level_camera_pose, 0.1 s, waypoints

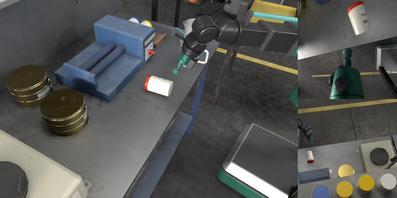R 106 549 678, -38 93 5, 54 17 82, 40. Camera 723, 1 71 70, 100 -1 0
R526637419462593505554517582040

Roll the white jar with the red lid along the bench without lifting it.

done
